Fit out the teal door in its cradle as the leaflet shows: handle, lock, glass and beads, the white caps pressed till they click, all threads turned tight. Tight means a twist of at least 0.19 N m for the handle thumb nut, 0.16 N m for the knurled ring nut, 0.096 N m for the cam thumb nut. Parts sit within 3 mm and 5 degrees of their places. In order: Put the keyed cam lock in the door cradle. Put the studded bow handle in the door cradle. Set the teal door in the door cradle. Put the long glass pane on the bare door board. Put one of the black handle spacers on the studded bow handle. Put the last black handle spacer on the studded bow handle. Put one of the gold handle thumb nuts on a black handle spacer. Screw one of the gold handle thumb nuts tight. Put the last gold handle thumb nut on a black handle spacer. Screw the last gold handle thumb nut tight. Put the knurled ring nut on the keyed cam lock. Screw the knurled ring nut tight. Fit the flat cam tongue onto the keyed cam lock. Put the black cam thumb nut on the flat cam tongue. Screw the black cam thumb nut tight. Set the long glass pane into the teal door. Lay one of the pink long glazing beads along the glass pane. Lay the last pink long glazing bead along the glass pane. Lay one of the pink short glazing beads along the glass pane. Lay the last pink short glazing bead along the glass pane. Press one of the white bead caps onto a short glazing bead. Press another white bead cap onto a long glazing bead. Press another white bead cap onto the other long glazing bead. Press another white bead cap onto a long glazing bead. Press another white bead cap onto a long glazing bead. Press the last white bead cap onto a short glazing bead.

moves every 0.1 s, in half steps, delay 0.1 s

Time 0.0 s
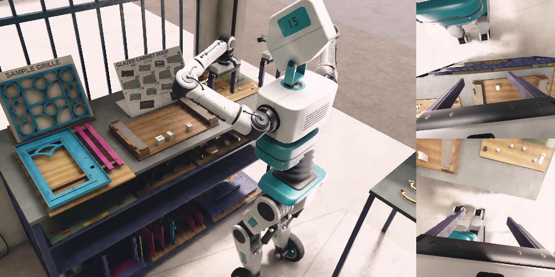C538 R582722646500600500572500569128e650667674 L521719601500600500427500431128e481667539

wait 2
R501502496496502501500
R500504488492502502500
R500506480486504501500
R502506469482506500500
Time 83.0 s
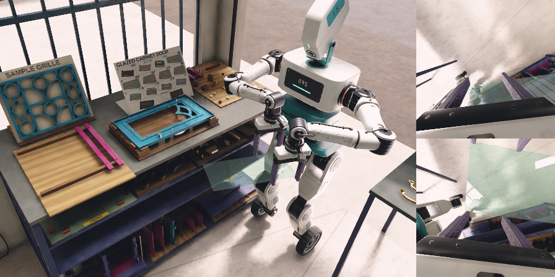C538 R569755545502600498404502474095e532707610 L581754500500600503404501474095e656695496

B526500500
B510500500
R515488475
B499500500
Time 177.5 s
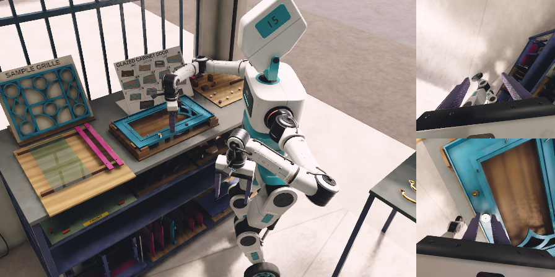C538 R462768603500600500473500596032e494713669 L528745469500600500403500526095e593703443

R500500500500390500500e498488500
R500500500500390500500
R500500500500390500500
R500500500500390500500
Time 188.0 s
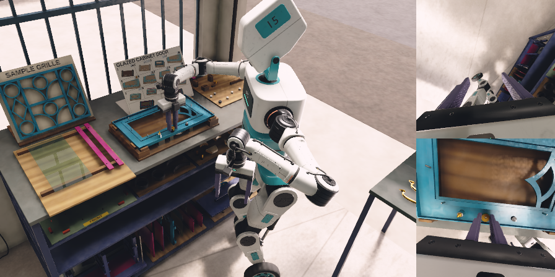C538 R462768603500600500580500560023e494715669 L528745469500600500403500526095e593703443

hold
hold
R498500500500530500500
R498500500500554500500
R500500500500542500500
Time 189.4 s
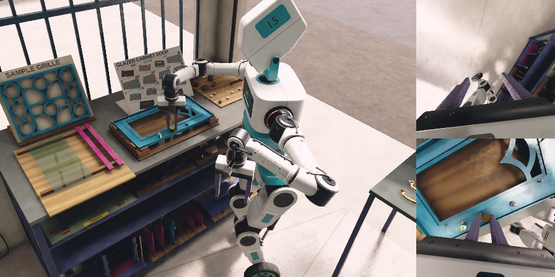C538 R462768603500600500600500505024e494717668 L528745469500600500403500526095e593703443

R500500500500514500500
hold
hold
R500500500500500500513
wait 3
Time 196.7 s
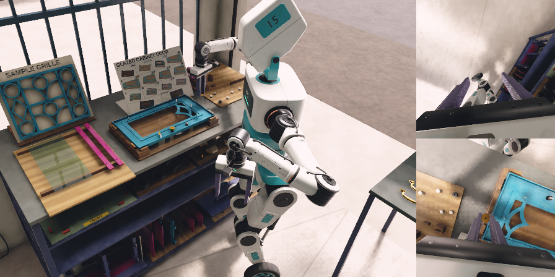C538 R495758668500600501445501417023e552701715 L528745469500600500403500526095e593703443

R472500402500412498500
R470500400500412500500e393512456
R470500400498412500500
R470500402498412500500
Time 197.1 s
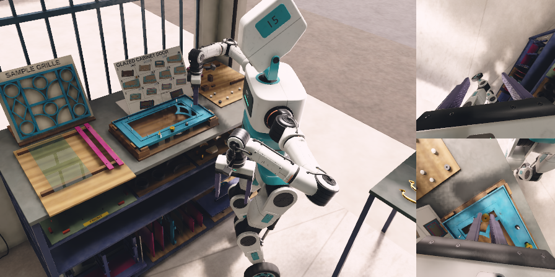C538 R489758647500600501508501400023e529705708 L528745469500600500403500526095e593703443

R473500404498414500500
R475506415498422500500
R480514431498434500500
R487526458500456500500
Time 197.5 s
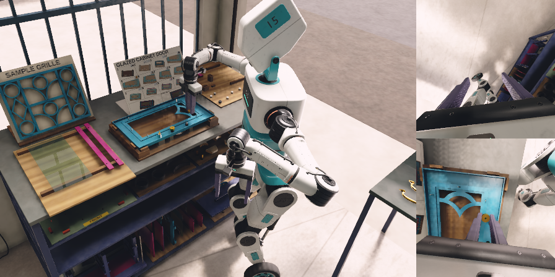C538 R483758626500600501566500425023e510707694 L528745469500600500403500526095e593703443

R494532481500478500500
R499522494498492500500
hold
hold
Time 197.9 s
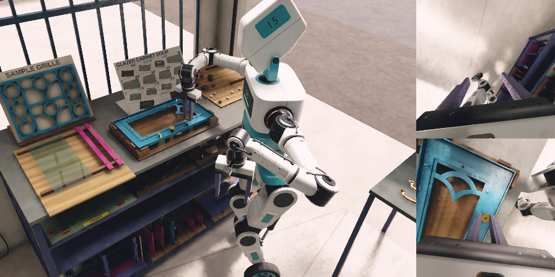C538 R481764620501600501581500442023e506710689 L528745469500600500403500526095e593703443

hold
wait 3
R500500498
R497500495
R496502493
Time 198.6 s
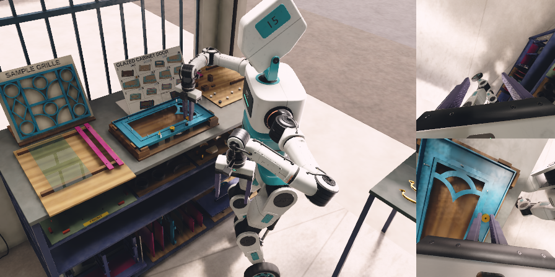C538 R481764620500600500581500441023e506710689 L528745469500600500403500526095e593703443

R496502491
R496502491
R494504491
R497504495
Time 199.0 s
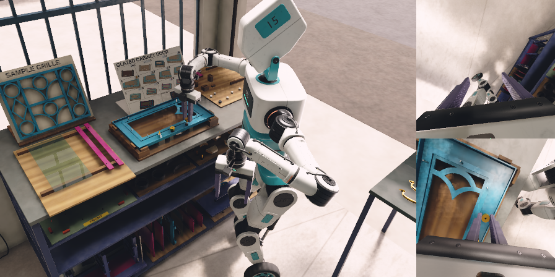C538 R480764618500600500581500441023e505710687 L528745469500600500403500526095e593703443

R500504498
R500506500
R500508500
R500510500
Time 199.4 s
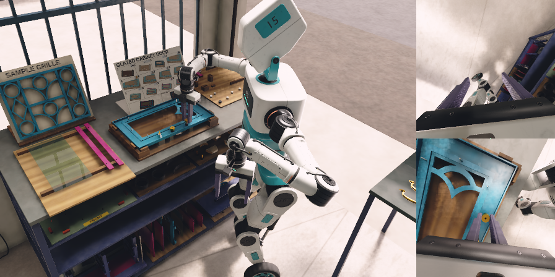C538 R480766617500600500581500441023e504711687 L528745469500600500403500526095e593703443

R500510500
R500508500
hold
hold
R500502500500520500500
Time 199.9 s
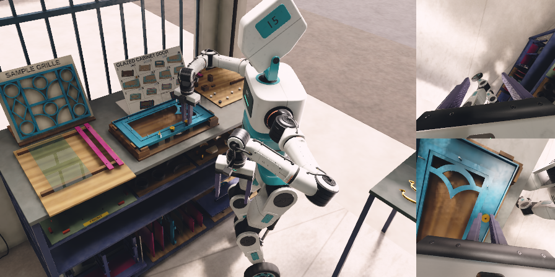C538 R480767617500600500581500441022e504712687 L528745469500600500403500526095e593703443

R500502500500558500500
R500502500500586500500
R500500500500594502500
R500500500500594502500
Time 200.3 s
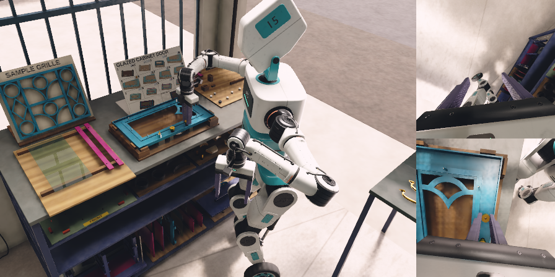C538 R480767617500600500554500416022e504712687 L528745469500600500403500526095e593703443

R500502500500594500500
R498502502500594500500
R498502502502594502500
R498502502502594500500
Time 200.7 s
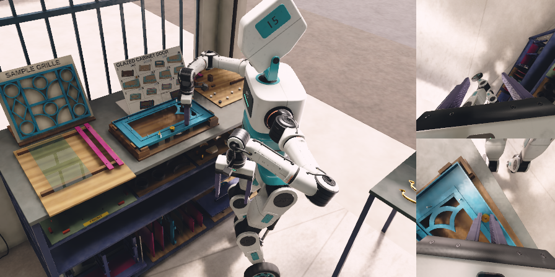C538 R480767617500600500486500401022e505714687 L528745469500600500403500526095e593703443

R498502502500594500500
R498502502502594502500
R500502502502594500500
R500502502502594500500
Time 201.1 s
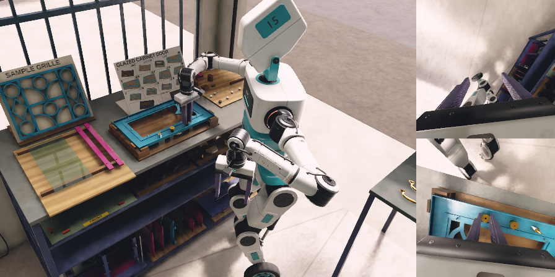C538 R480767617500600500425500434022e505715686 L528745469500600500403500526095e593703443

R501502504502594500500
R501502504502594500500
R501502504502594500500
R501504504502594500500
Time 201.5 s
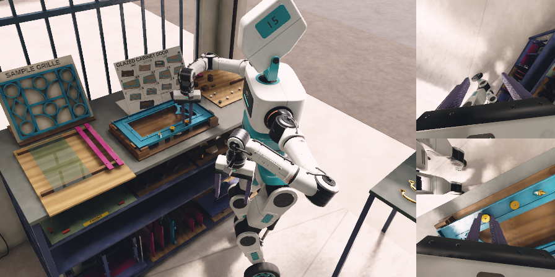C538 R480767617500600500400500499022e505716686 L528745469500600500403500526095e593703443

R501502504502594500500
R501502504502594500500
R503502504502594500500
R503502504502594500500
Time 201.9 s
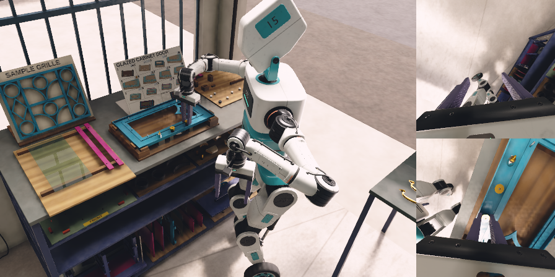C538 R479767617500600500423500564022e505718686 L528745469500600500403500526095e593703443

R502504502502592500500
R502504502502592500500
R502504502502594500500
R502502502502594500500
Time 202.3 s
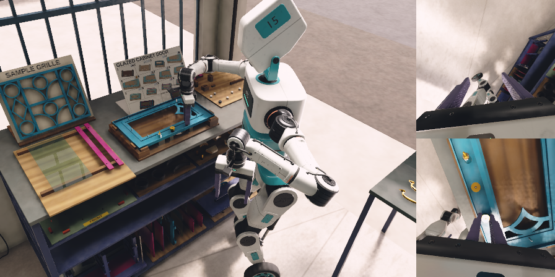C538 R479767617500600500483500599022e505719685 L528745469500600500403500526095e593703443

R502502502502594500500
R502502502502594500500
R502502500502592500500
R502502500500592500500
